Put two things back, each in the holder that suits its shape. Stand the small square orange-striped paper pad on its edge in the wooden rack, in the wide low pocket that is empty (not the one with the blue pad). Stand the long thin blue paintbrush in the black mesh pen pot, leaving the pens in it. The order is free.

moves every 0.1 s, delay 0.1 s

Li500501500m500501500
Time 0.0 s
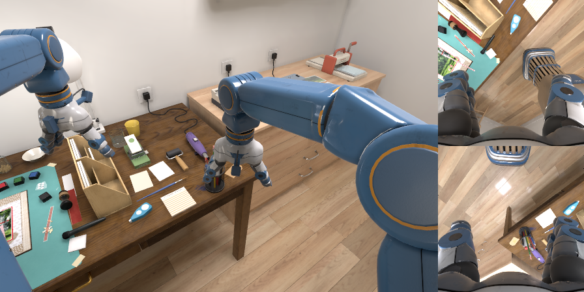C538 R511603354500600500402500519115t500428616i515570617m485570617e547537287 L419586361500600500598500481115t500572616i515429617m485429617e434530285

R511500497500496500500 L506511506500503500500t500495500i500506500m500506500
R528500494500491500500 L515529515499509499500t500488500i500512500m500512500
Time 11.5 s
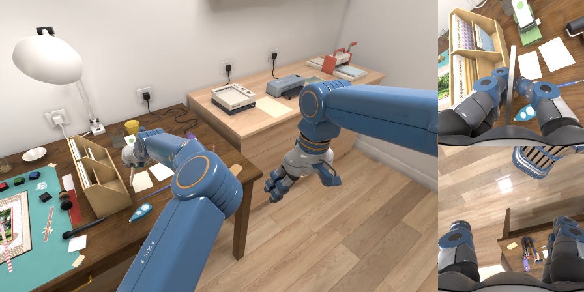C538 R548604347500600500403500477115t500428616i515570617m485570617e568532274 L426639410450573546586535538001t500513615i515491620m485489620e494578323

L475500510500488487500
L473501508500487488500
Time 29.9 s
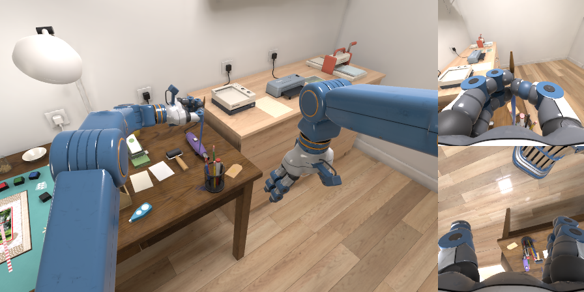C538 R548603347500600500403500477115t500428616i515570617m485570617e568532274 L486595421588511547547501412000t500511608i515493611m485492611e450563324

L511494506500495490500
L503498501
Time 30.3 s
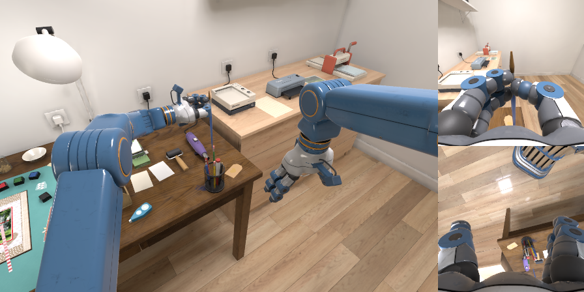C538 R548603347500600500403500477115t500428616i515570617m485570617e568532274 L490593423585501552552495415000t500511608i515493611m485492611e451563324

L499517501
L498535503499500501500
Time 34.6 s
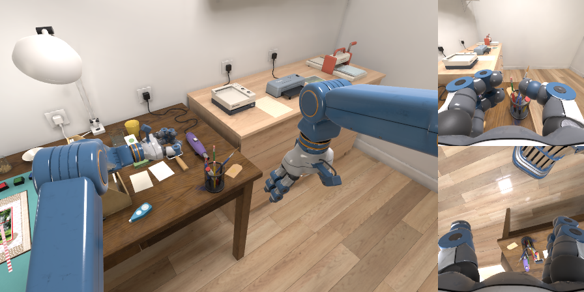C538 R548604347500600500403500477115t500428616i515570617m485570617e568532274 L465621412585504552552494415020t500522608i515480609m485480609e438571325

hold
L500500500
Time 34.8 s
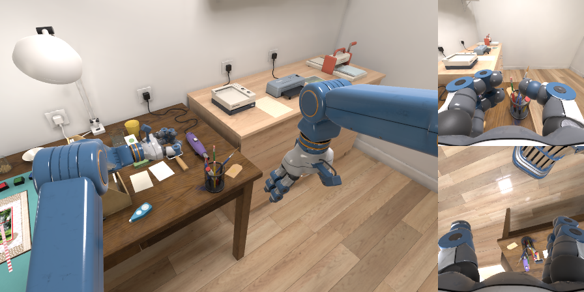C538 R548604347500600500403500477115t500428616i515570617m485570617e568532275 L465620412585504552552494415020t500522608i515480609m485480609e439572325

hold
hold
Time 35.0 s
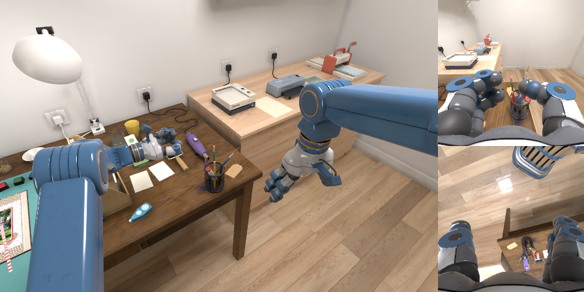C538 R548604347500600500403500477115t500428616i515570617m485570617e568532274 L465621412585504552552494415020t500522608i515480609m485480609e439572325

hold
hold
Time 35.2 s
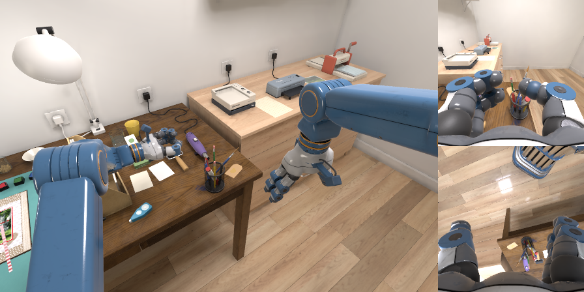C538 R548604347500600500403500477115t500428616i515570617m485570617e568532274 L465621412585504552552494415020t500522608i515480609m485480609e439572325

done
